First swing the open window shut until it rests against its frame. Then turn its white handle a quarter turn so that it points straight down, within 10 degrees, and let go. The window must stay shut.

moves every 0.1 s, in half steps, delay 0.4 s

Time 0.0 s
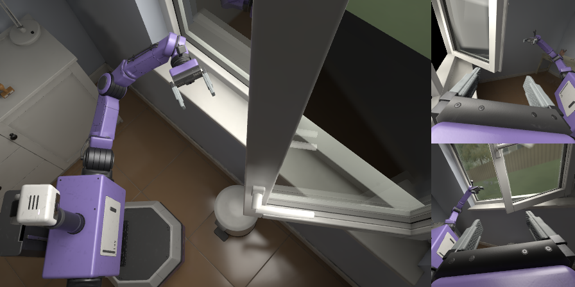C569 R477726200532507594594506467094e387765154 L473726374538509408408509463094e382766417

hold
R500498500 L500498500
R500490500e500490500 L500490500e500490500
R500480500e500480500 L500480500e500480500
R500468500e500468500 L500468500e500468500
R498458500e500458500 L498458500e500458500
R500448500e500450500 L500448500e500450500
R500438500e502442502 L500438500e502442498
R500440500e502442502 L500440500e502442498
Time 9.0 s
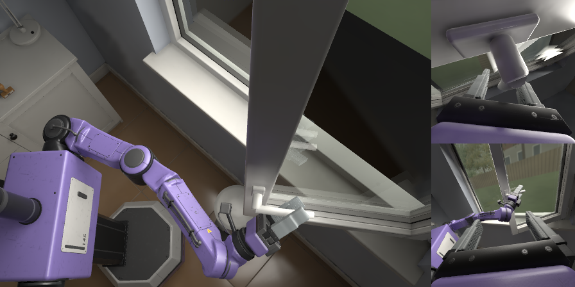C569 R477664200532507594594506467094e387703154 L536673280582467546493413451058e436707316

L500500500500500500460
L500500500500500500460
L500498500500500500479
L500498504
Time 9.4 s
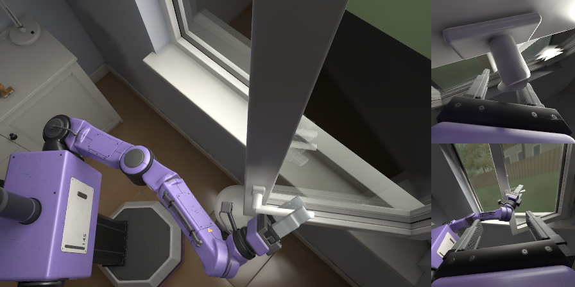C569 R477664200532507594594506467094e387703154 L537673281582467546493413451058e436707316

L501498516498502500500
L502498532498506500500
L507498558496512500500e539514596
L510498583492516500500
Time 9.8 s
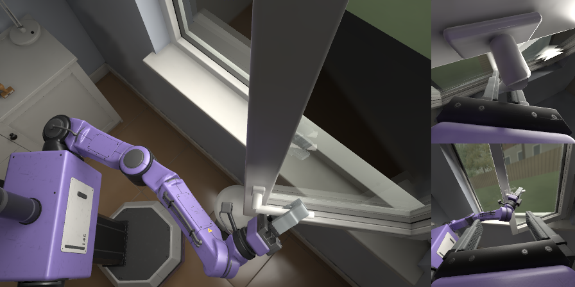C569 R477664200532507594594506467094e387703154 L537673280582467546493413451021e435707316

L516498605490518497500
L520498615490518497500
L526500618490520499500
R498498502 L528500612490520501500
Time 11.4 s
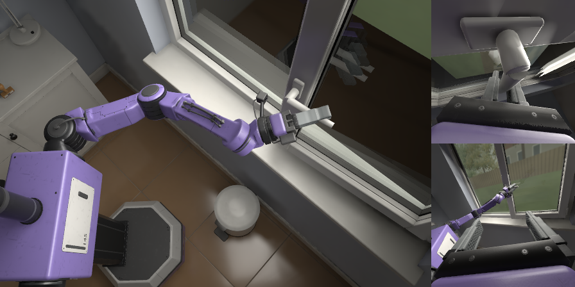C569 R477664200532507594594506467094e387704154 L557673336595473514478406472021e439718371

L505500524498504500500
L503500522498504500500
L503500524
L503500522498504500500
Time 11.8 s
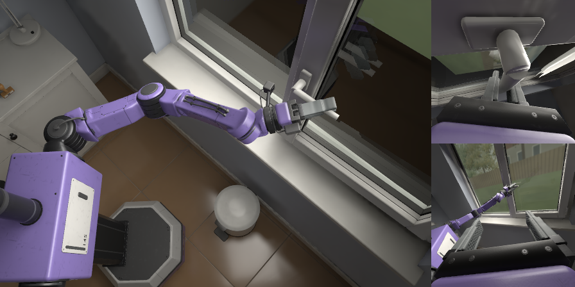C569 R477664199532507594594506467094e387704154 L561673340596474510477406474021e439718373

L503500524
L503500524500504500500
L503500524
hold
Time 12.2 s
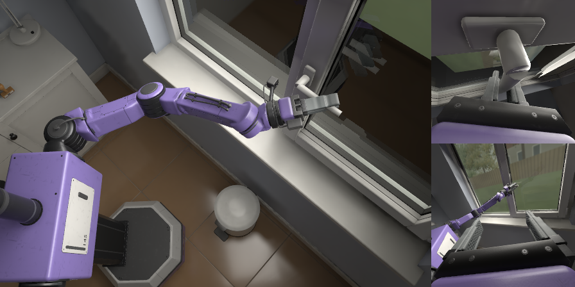C569 R477664199532507594594506467094e387704154 L563673343596474507476406475021e439718373

hold
hold
L503500524
L505500524
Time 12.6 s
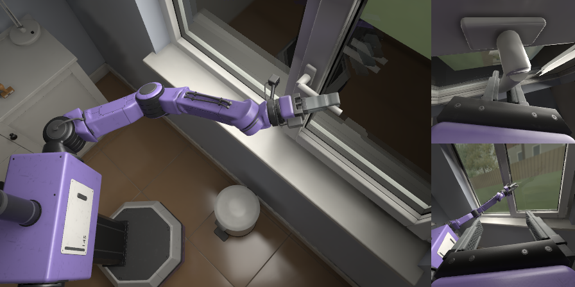C569 R476664198532507594594506467094e387704154 L563673343596474504476406475021e438718373

L508506528504498506500
L510514531509498513500
L512528531519498521500
L512540531526496529500
L510552533534494536500
L508562534536494540500
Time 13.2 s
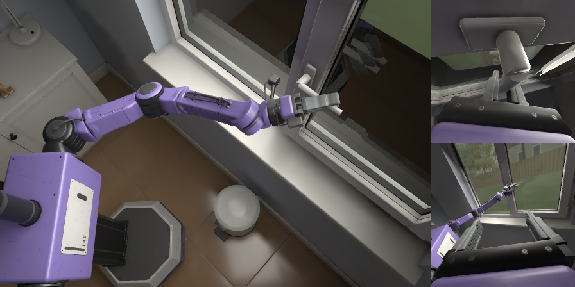C569 R476664198532507594594506467094e388703154 L563674343596474504476406475021e438718373

L504572536536494542500
L502574538536494542500
L498572540538494542500
L494570544538492542500
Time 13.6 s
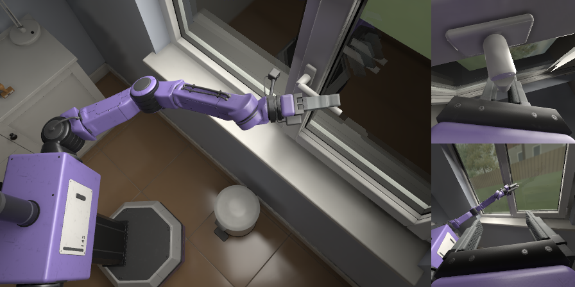C569 R475663198532506594594506467094e387704154 L563675343599488502489409460025e437712375

L490566546536492542500
L485564549536492542500
L481560551536494542500
L479554555536494542500
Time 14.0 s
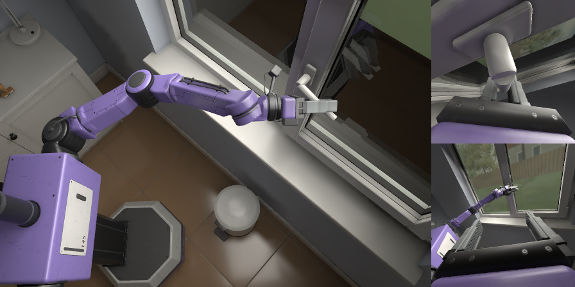C569 R476664198532506594594506467094e387704154 L562682343600505502505417445025e436706377

L475550557536494542500
L471546559538494540500
L467540562538494540500
L463536562536494540500
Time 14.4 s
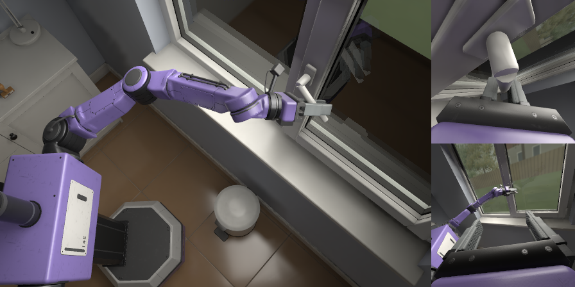C569 R476664198532506594594506467094e387704154 L560689346596527506523434428024e434701377

L460530564536494540500
L458524564536494538500
R493492520 L458516564536496536500
L459512562532496534500
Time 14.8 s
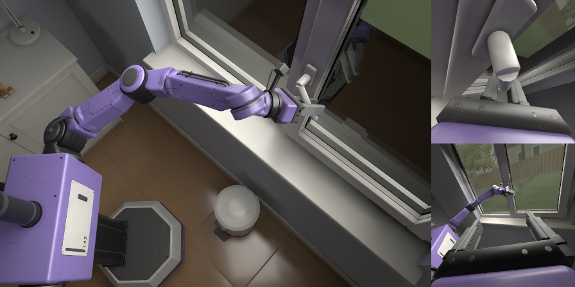C569 R477664198532506594594507467094e387704154 L557694349589543513534454418023e433696375

L461506558530496530500
L461502556527496525500
L465498554523496521500
L467496550519496519500
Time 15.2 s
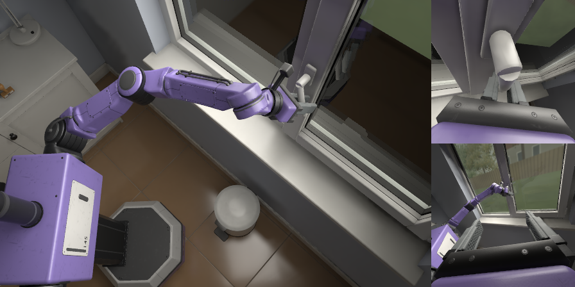C569 R478664198532506594594507467094e387703154 L551698354577558525542481411022e433692371

L471494547515496515500
L474492545513496511500
hold
hold
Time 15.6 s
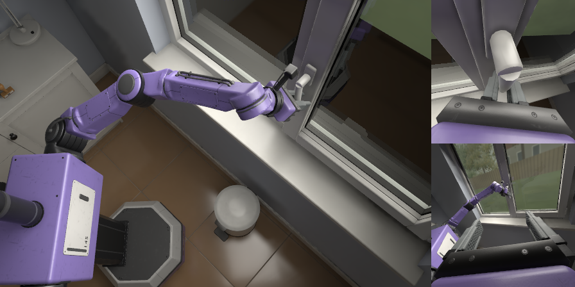C569 R478665198532507594594507467094e387703154 L548699357569565533544499410022e433689367

hold
L485492527502498498523
L487494517498498496500
R487492515 L496498498494498492500
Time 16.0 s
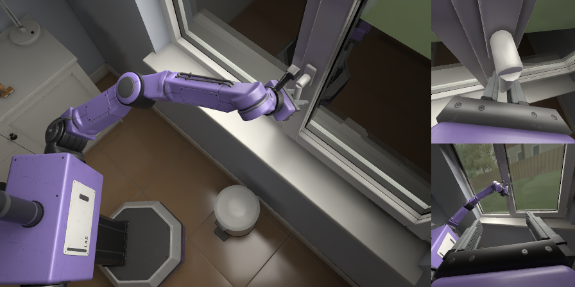C569 R478665198532507594594507467094e387703154 L547700358565567536544506410022e434688365

L505504484494498492500
L494500472496498494500
L470490462
L432476454
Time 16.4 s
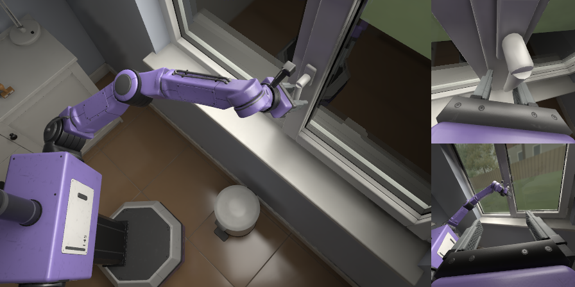C569 R476663200532507595594506468094e388703154 L545698360566566536545504411046e433688366

L402466453
L386462452
L388464452
L410472459
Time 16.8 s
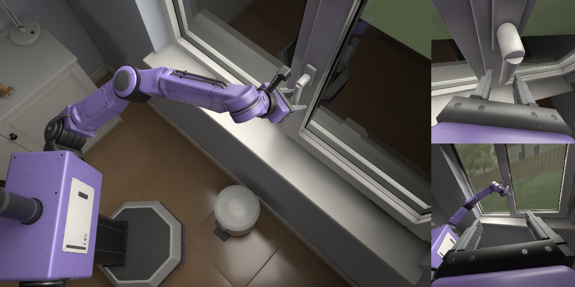C569 R477664199532507594594507467094e388704154 L543698355568564535545500411045e432687368

L438482471500500502500
L467492484
hold
hold
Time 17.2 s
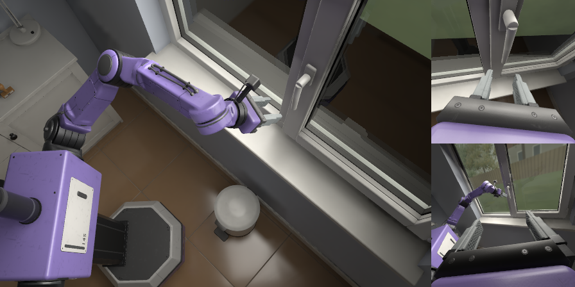C569 R476663200532507594594506467094e387704154 L524691346569564535545500411045e424680376

R500500502
hold
hold
hold
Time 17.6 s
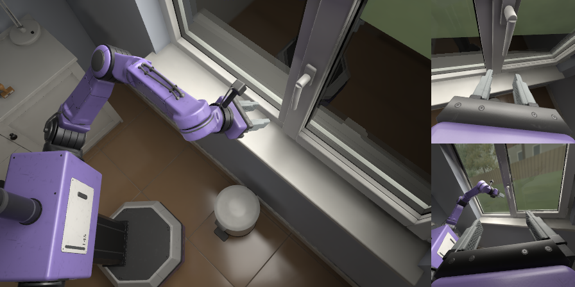C569 R476663200532507594594506467094e388704154 L518690343568564535545500411045e420677378

hold
hold
hold
hold
hold
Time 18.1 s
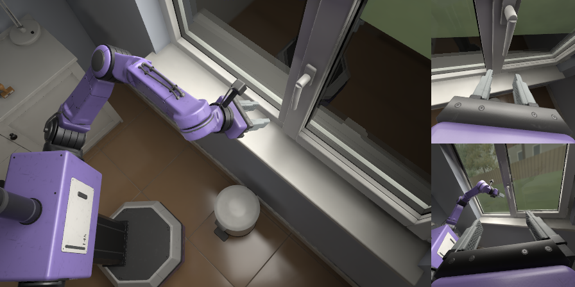C569 R477664200532507594594506467094e388704154 L518690343568564535545500411045e420677378

hold
hold
hold
hold
